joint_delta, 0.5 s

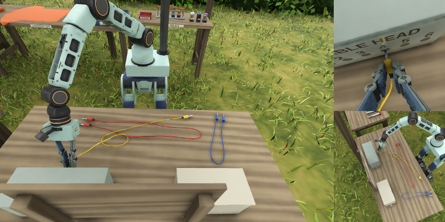R joints 33 50 7 83 14 25 -38, 655 -282 67, 42 -2 -91, -5 -100 0, 14. Torso joints 396. Base. Camera 985 44 697, -69 10 -71, 8 99 6

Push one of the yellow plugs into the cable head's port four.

R489514493470498514510486 B500500500
